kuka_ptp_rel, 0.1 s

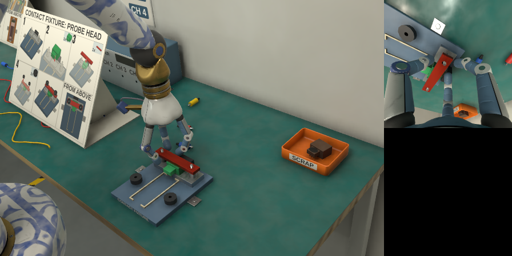R joints -11 40 -11 105 6 36 -1, 515 4 50, -1 -6 -100, 100 -2 -1, 38, tips 0 -39 146, 19 11 146, -18 10 145. Torso joints 527. Base. Camera 8 -615 651, 57 60 -57, 67 -73 -11

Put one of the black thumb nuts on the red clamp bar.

GRIP(43.0)
SET_thumb({thumb_x 0.0, thumb_y -0.3, thumb_z 1.0})
